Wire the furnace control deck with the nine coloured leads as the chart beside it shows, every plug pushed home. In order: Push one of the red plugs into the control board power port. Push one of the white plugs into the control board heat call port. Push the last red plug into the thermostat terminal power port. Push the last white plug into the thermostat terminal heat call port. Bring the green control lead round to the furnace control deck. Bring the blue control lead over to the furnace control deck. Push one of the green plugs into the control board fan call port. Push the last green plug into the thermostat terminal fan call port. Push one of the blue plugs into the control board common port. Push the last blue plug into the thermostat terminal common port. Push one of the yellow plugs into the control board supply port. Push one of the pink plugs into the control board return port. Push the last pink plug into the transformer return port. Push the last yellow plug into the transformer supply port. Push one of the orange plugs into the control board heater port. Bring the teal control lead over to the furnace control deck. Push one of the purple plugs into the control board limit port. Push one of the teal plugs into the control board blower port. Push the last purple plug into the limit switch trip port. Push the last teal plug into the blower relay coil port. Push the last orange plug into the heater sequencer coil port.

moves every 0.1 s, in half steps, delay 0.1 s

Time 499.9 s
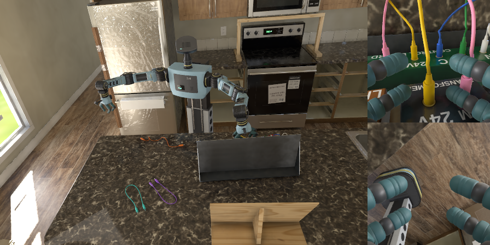C532 R338735683500600500424500565036t519474611i519526611m481526610r481474610e370699751 L574737569522598504598478499035t519526610i519474610m481474611r481526610e575697641

L483452552500494500500
L465452565500486502500
L440466573500474504500e534498521
L412492574500458506500e520502510
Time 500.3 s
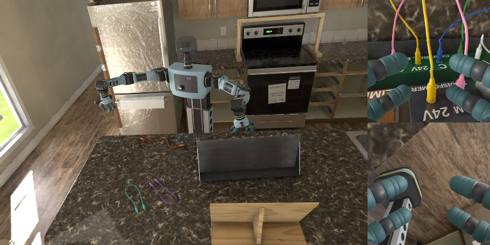C532 R338735683500600500424500565036t519474611i519526611m481526610r481474610e370699751 L570730577521598504598479503035t519526610i519474610m481474610r481526610e581696645

L391516570500448506500e504506500
L375534565502440508500
L367544561500436508500
L363548559500434510500
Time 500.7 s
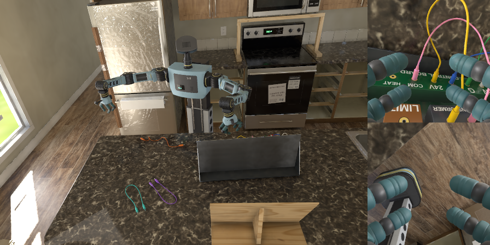C532 R338735683500600500424500565036t519474611i519526611m481526610r481474610e370699751 L553732587517598508594482530035t519526610i519474610m481474610r481526610e583697646

L361548559498432510500
L363548559498432510500
L363548557498432508500
L363548555496432508500e456522479
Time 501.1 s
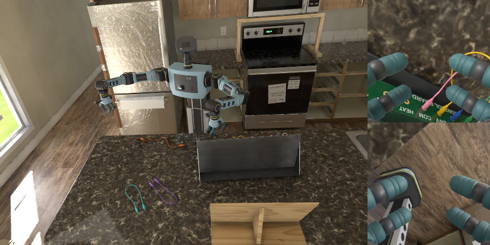C532 R338735683500600500424500565036t519474611i519526611m481526610r481474610e370699751 L531740596509599511577486562035t519526610i519474610m481474610r481526610e579701644

L363548555496432508500
L365548555494434508500
L365548555494434506500
L367550553492434506500
